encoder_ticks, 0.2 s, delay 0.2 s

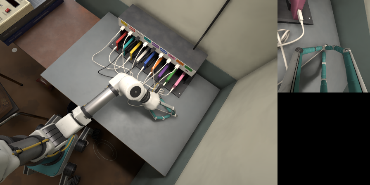R joints 10 -3 29 91 -47 -72 120, 410 -622 17, 5 -72 -69, -84 -41 37, 14, tips 0 -13 200, 11 7 199, -12 7 199. Torso joints 465. Base. Camera 180 -464 841, 32 3 -95, 33 -94 8
2159,2010,2382,3088,1512,1227,3410,14,0,-13,200,11,7,199,-12,7,199,465,0,0,2048

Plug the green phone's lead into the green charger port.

2127,2001,2357,3062,1421,1284,3504,14,0,-13,200,11,7,200,-11,6,199,465,0,0,2048
